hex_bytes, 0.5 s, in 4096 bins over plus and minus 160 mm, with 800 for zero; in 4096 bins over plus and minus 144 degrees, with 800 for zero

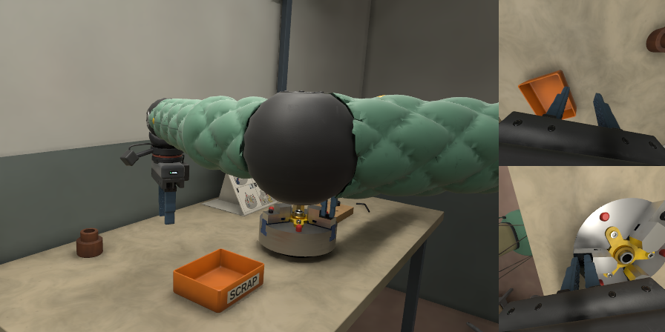R 219 327 1017, 0 100 0, -91 0 42, 11. L -167 300 861, -1 100 0, -41 0 91, 46. Base. Camera 451, 1 21 98, 100 -5 0

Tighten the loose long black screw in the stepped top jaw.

8097E98008027FE70BC48801800801800800800956800800800
